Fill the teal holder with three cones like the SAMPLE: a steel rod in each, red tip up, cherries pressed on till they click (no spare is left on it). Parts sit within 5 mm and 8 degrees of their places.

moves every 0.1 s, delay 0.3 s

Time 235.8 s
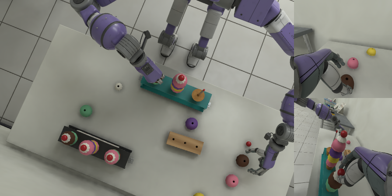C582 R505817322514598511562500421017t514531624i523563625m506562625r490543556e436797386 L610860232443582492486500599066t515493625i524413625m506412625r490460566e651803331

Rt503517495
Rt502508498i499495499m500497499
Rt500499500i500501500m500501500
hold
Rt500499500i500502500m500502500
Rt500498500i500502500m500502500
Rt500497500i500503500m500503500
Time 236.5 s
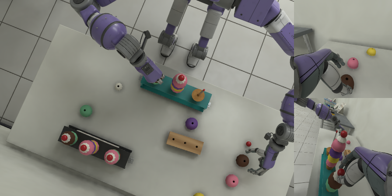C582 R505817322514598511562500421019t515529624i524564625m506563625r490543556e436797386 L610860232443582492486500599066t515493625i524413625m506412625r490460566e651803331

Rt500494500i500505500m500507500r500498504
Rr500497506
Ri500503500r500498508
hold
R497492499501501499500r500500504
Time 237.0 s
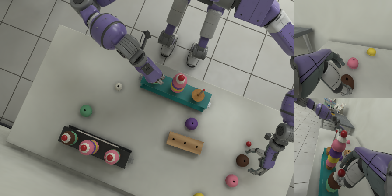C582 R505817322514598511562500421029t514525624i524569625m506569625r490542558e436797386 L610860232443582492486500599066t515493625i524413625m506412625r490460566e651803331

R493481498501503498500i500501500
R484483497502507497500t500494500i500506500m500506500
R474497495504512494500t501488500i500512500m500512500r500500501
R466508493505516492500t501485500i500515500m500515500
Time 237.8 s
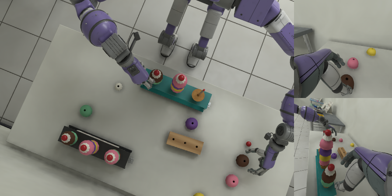C582 R494814320526596513546500411059t515510624i524585626m506584625r490540566e434796392 L609860232443582492486500599066t515493625i524413625m506412625r490460566e651803331

R465515494503516491500
R464516494502516490500
R465516494501516490500
R468515494501515491500
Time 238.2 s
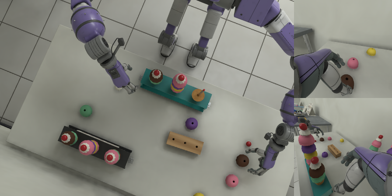C582 R480820317542590510523500403066t515507624i524587626m506587625r490540566e431798402 L610860232443582492486500599066t515493625i524413625m506412625r490460566e651803331

R473513495500512493500e498498513
R482508497500508496500e499498508
R491503499500504498500e499498506
Re500500501
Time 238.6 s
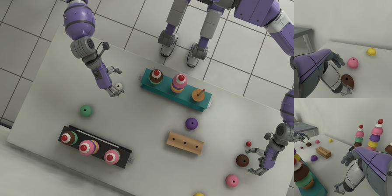C582 R466826315555583501502500400066t515507624i524587626m506587625r490540566e431800411 L610860232443582492486500599066t515493625i524413625m506412625r490460566e651803331

R500501500
hold
hold
L499507500
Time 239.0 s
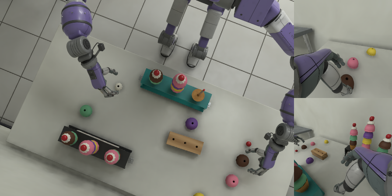C582 R463828314557582498497500400066t515507624i524587626m506587625r490540566e430799413 L610861232443582492486500599066t515493625i524413625m506412625r490460566e651803331

L497517499
L495524499
L495524500
L496520500
L497518499
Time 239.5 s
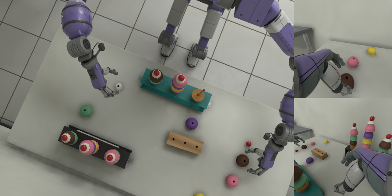C582 R463828314557582498497500400066t515507624i524587626m506587625r490540566e430799413 L609864232443582492486500599066t515493625i524413625m506412625r490460566e650805330

L497513499
hold
L500501500
Lm500501500
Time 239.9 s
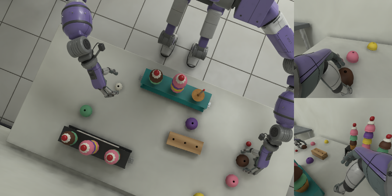C582 R463828314557582498497500400066t515507624i524587626m506587625r490540566e430799413 L607872232443582492486500599066t515493625i524413625m506412625r490460566e646810329

Lt500495500i500505500m500505500
Lt500496500
Lt500496500i500505500m500505500
Lt500497500i500505500m500505500
Lt500497500i500505500m500505500
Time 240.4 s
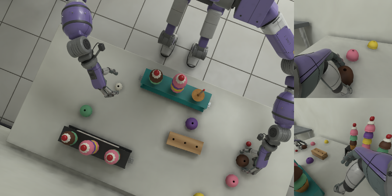C582 R463828314557582498497500400066t515507624i524587626m506587625r490540566e430799413 L607874232443582492486500599064t515492625i524414625m507414625r490460566e645811329

Lt500496500i500505500m500505500
Lt500501500i500505500m499500500
Lt500497500i499501500m499501500
Lt501491499i499502499m500503499r500500498
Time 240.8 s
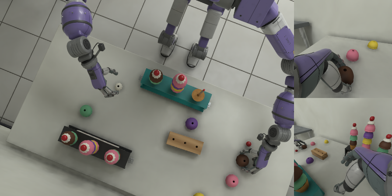C582 R463828314557582498497500400066t515507624i524587626m506587625r490540566e430799413 L607874232444582492486500599053t515488625i524421625m507420625r490460566e645811329

Lt501487498i499503499m500505499r500500497
L500490501t501488499i500505499
L499475502t500488499i500507500m500507499r500500497
L494462507499504501500t500489499r500500497
L486458516500509501500
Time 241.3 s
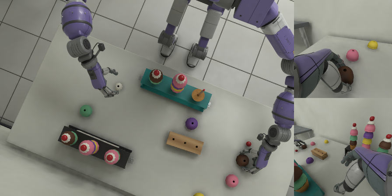C582 R463828314557582498497500400066t515507624i524587626m506587625r490540566e430799413 L607874232444582492486500599051t515487624i524421625m507420625r490460564e645811329

L479458525500513500500r500500497
L475461531500515500500
L473463534501517500500
L472464534501518501500i499506499r500499498
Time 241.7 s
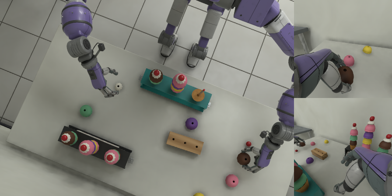C582 R463828314557582498497500400066t515507624i524587626m506587625r490540566e430799413 L604861235443582495492500600050t515487624i524422626m507421625r490460561e651804331

L471464534500518501500
L471463535500519501500e507483505
L472464534501518500500t501488499r500499498
L471463534501518500500
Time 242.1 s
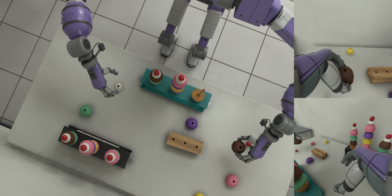C582 R463828314557582498497500400066t515507624i524587626m506587625r490540566e430799413 L594845249444582508514500599050t515487624i524422626m507421625r490459558e658796336

L470464535501518501500
L471464534500518501500
L471463535500518501500
L471464534500518500500
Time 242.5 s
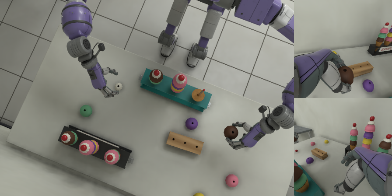C582 R463828314557582498497500400066t515507624i524587626m506587625r490540566e430799413 L582831264448582522538500592050t515487624i524423625m507421625r490458556e660790337

L471463534501518500500
L471464534501518501500
L474467531501516501500
L478472526500514500500e487500484
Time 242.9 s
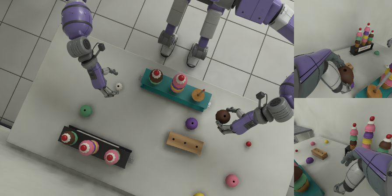C582 R463828314557582498497500400066t515507624i524587626m506587625r490540566e430799413 L571816279454582534560500580050t515487624i524423625m507421625r490458556e659789335

L485482517500509500500
L493492508
hold
hold
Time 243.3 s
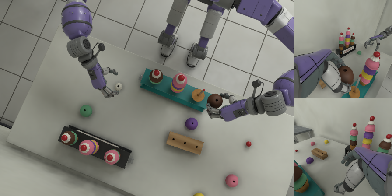C582 R463828314557582498497500400066t515507624i524587626m506587625r490540566e430799413 L561802293463582543576500565050t515487624i524423625m507421625r490458556e653790329

L500501501
L493502508
L487502515
L483503519
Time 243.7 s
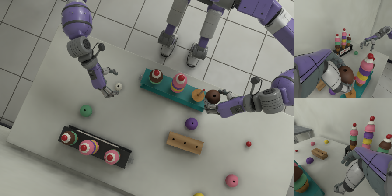C582 R463828314557582498497500400066t515507624i524587626m506587625r490540566e430799413 L559800295465582545578500562050t515487624i524423625m507421625r490458556e652790328

L485503518
L490504512
L497505504
L500506500
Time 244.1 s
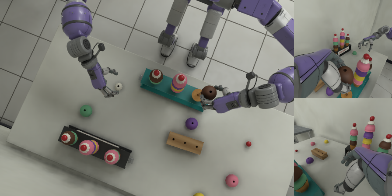C582 R463828314557582498497500400066t515507624i524587626m506587625r490540566e430799413 L555801300465582545578500562050t515487624i524423625m507421625r490458556e652790327

L500506499
L500506500
L500505500
hold
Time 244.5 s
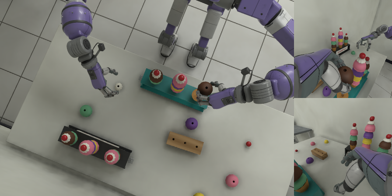C582 R463828314557582498497500400066t515507624i524587626m506587625r490540566e430799413 L553803303464582545578500562050t515487624i524423625m507421625r490458556e652791327

L500501500
hold
hold
L500510500
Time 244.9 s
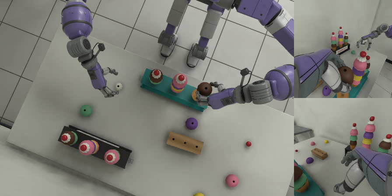C582 R463828314557582498497500400066t515507624i524587626m506587625r490540566e430799413 L553805303464582545578500562050t515487624i524423625m507421625r490458556e652791328

L500521501
L500532501
L500538500
L499543500
L500546500
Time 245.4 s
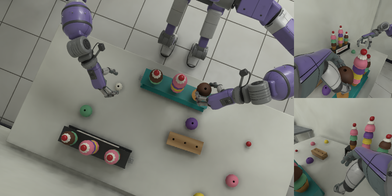C582 R463828314557582498497500400066t515507624i524587626m506587625r490540566e430799413 L552809303464582545578500562050t515487624i524423625m507421625r490458556e653792329

L500543500
L500540501
L500530500
L500521500t500491499i500504499m500505499r500499500e500503501
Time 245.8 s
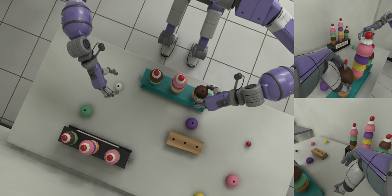C582 R463828314557582498497500400066t515507624i524587626m506587625r490540566e430799413 L552826303464582545578500562050t515487624i524423625m507421625r490458556e654796331

L500511500t500497500i500501500m500502500
Lt500501500i500499500m500499500r500501500
Lt500501500i500499500r500501500
Lt500502500i500498500m500498500
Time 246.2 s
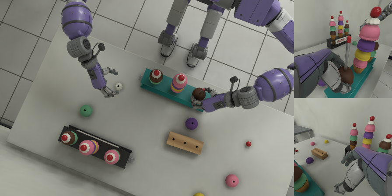C582 R463828314557582498497500400066t515507624i524587626m506587625r490540566e430799413 L552840303464582545578500562051t515487624i524422625m507421625r490458556e654800333

Lt500502500i500497500m500497500
Lt500504500i500494500m500495500r500500502
Lt500502500r500501505
Lr500502506
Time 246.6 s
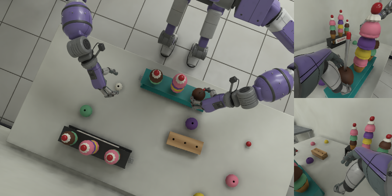C582 R463828314557582498497500400066t515507624i524587626m506587625r490540566e430799413 L552841303464582545578500562054t515489624i524421625m507419625r490458556e654800333

Lr500501506
Lr500500505
Lr500500504
hold
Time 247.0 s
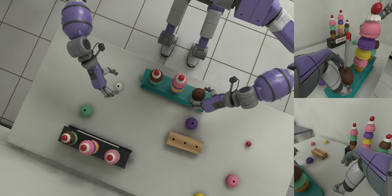C582 R463828314557582498497500400066t515507624i524587626m506587625r490540566e430799413 L552841303464582545578500562062t515492624i524415625m507415625r490459560e654800333

hold
R490508495500505500500 L509494490
R479517489500509500500 L517489479
R470524484500513500500 L523487469500498500500
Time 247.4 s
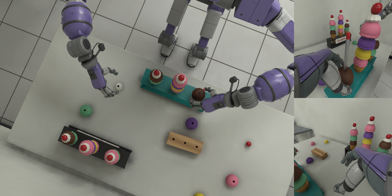C582 R463828314557582498497500400066t515507624i524587626m506587625r490540566e430799413 L552841303464582545578500562062t515492624i524415625m507415625r490460566e654800333

R465527481500515500500 L523491466500496500500t500502500i500498500m500498500
R463530480500516500500 L523498463500490500500
R462531480500516500500 L522506461500485500500
R462530480499517501500 L521511460500482500500
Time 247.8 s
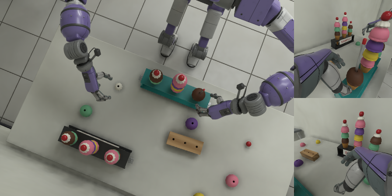C582 R454835309557582490483500401066t515507624i524587626m506587625r490540566e431801412 L559836294463582544577500564062t515492624i524415625m507415625r490460566e655798333

R462529481499517501500 L519513461500482500500
R463530481500516501500 L518513462500482500500
R464529481500516501500 L518513462500481499500
R469525483500514500500 L518513462499481499500
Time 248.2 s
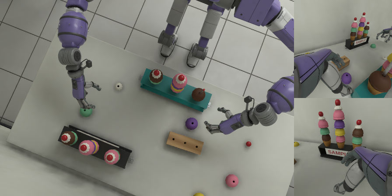C582 R438847300553582477461500408066t515507624i524587626m506587625r490540566e433806408 L568839277455582536562500578066t515494624i524413625m507413625r490460566e655798333

R476519487500511500500 L518513462499482500500
R486510492 L518513462499482500500e494502494
R496503497500503501500 L517512462500481500500e492503492
L518512462500481500500
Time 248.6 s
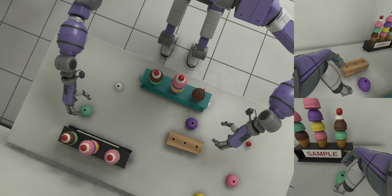C582 R423858293548582468443501418066t515507624i524587626m506587625r490540566e436811401 L575844261447582523539500592066t515494624i524413625m507413625r490460566e654799332

L518513463500481500500
L517513462499481499500
L516513461499481499500
L517513462499482499500
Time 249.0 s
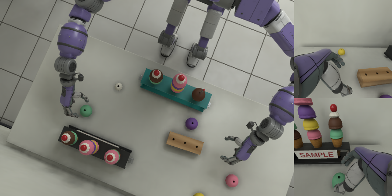C582 R421860292546582466440500420066t515507624i524587626m506587625r490540566e437812398 L582850244443581509514499599066t515494624i524413625m507413625r490460566e650802329

L517512461499481500500
L517512462500481500500
L516512463500482499500
L513511468499484499500
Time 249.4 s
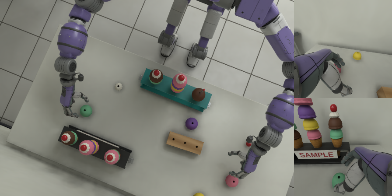C582 R421860292546582466440500420066t515507624i524587626m506587625r490540566e437812398 L589855228443582494488499599066t515494624i524413625m507413625r490460566e644805325

L510508475499488499500
L506504485499493499500
hold
L500500499500499500500
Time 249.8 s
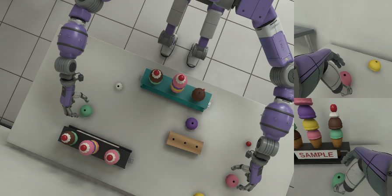C582 R421860292546582466440500420066t515507624i524587626m506587625r490540566e437812398 L595860213446582481465499594066t515494624i524413625m507413625r490460566e633809318

L499500500
hold
hold
hold
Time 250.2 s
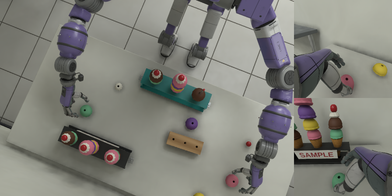C582 R421860292546582466440500420066t515507624i524587626m506587625r490540566e437812398 L596860210447582478461499592066t515494624i524413625m507413625r490460566e629809316

R501511499e502502497
R503522498e505506494
R504526497
R504523497
R503520498
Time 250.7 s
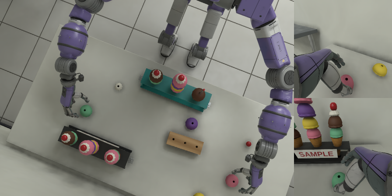C582 R422863292546582466440500420066t515507624i524587626m506587625r490540566e437812398 L596860210447582478461499592066t515494624i524413625m507413625r490460566e628809316

R503518499
R501510499
hold
hold
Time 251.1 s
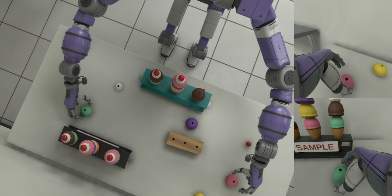C582 R423872290546582466440500420066t515507624i524587626m506587625r490540566e440816395 L596861210447582478461499592066t515494624i524413625m507413625r490460566e628809316

R500500500t500505500i500498500m500497500
Rt500507500i500495500m500495500
hold
Rt500505500i500495500m500495500
Rt500504500i500495500m500495500
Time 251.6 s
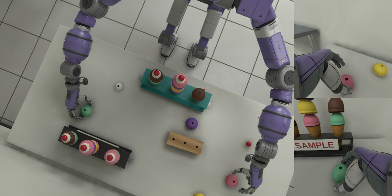C582 R423874290546582466440500420062t515509624i524586626m506586625r490540566e441817394 L596860210447582478461499592066t515494624i524413625m507413625r490460566e628809316

Rt500504500i500495500
Rt500499500i500499500m500501500
Rt501504500i500499500m500499500r500500499
Rt501509499i500497499m500497499r500500497
Rt501513499i499495499m500494499
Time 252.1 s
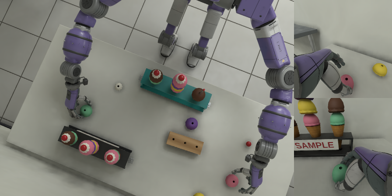C582 R423874290546582466440500420052t515513624i524580626m506580625r490540566e441817394 L596860210447582478461499592066t515494624i524413625m507413625r490460566e628809316

R500498500r500500497
R501485500499499500500t500512499i499494500m500494499r500500497
R505469500499498500500
R517462501500493500500r500500497
R530463501500488500500r500501497
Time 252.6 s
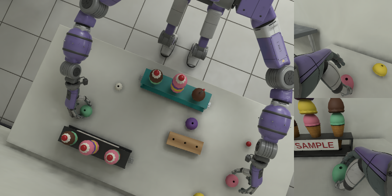C582 R423873290546582466440500420050t515515624i524580625m506580625r490540563e441817394 L596860210447582478461499592066t515494624i524413625m507413625r490460566e628809316

R541466501500484500500
R547470501500482500500r500501498e494488500
R549472501500481500500e496490496
R550472501501481499500r500501498
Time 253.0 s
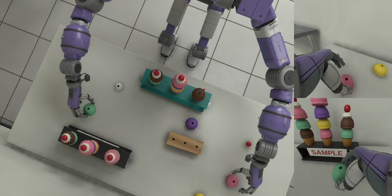C582 R432858291549582471450499414050t515515624i524580626m506580625r490541559e437812398 L596860210447582478461499592066t515494624i524413625m507413625r490460566e628809316

R550471501501481499500
R549470500500480499500
R551471500500480499500
R550472500500481500500
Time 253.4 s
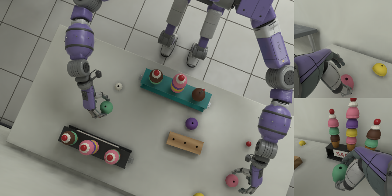C582 R453846291555582485474500403050t515515624i524580626m506580625r490542557e436809397 L596860210447582478461499592066t515494624i524413625m507413625r490460566e628809316

R551471501500481500500
R550471501500481500500
R550471501500481499500e511491471
R550472500500481499500e513489469
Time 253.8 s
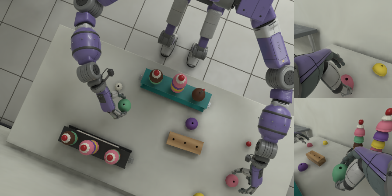C582 R474834292557582501502500400050t515515624i524580626m506580625r490542556e437807390 L596860210447582478461499592066t515494624i524413625m507413625r490460566e628809316

R551472500500481500500
R551473501500481500500
R551472501500481500500
R552473501501481500500
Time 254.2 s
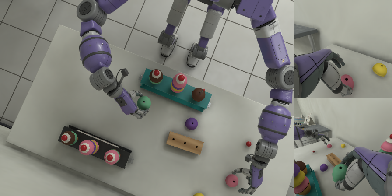C582 R495822293555582516529500404050t515515624i524580626m506580625r490542556e442804379 L596860210447582478461499592066t515494624i524413625m507413625r490460566e628809316

R552475501500481500500
R554476501500481499500
R554478501500481499500e537483468
R553480501500482500500e539481470
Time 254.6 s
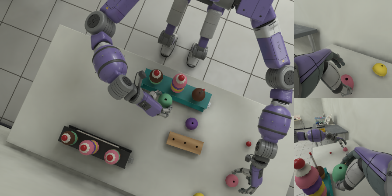C582 R516811294548582531554500416050t515515624i524580626m506580625r490542556e451799364 L596860210447582478461499592066t515494624i524413625m507413625r490460566e628809316

R546484502500485500500
R536489502500488500500
R520494501500493500500
hold
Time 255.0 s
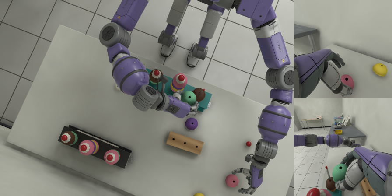C582 R538802294538582543575500433050t515515624i524580626m506580625r490542556e466792350 L596861210447582478461499592066t515494624i524413625m507413625r490460566e628809316

R500500500
hold
R501500501
R506501508
